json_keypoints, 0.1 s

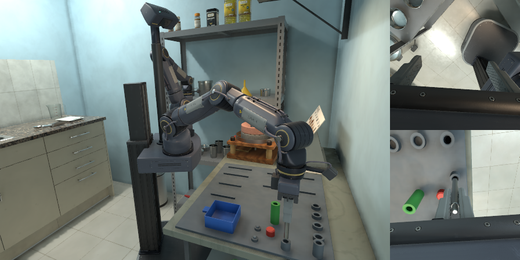R 404 -703 114, -1 0 -100, -43 -90 0, 11. L 98 412 211, 0 0 -100, 30 -95 0, 110. Base. Camera 180 -1244 503, -2 97 -25, 100 1 -5
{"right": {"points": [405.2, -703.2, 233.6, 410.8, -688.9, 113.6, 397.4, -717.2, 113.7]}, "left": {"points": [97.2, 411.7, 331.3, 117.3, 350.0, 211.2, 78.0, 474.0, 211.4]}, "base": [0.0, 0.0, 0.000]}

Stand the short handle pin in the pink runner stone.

{"right": {"points": [406.3, -687.0, 274.2, 409.3, -677.6, 154.2, 400.9, -695.8, 154.3]}, "left": {"points": [97.2, 411.8, 331.2, 117.3, 350.1, 211.1, 78.0, 474.0, 211.3]}, "base": [0.2, 0.0, 0.000]}
